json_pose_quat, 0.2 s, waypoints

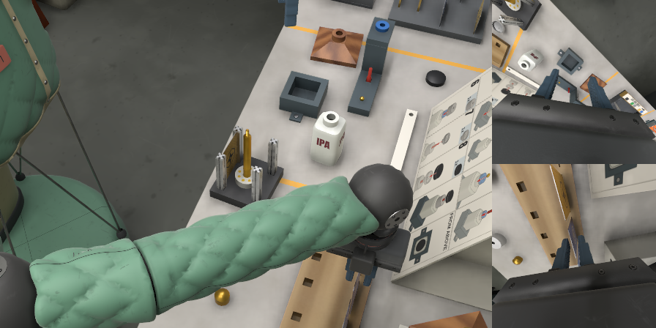R 884 -222 890, 0 0 -100, 100 -2 0, 17. L 643 184 1041, 0 0 -100, -44 90 0, 56. Camera 886 -810 1873, -19 59 -78, 95 31 0
{"right": {"position": [0.884, -0.222, 0.890], "rotation": [0.000, 0.714, 0.700, -0.001], "gripper": 0.017}, "left": {"position": [0.643, 0.184, 1.041], "rotation": [0.002, -0.224, 0.974, -0.001], "gripper": 0.056}}

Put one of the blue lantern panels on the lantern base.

{"right": {"position": [0.884, -0.222, 0.888], "rotation": [0.001, 0.714, 0.700, 0.000]}}
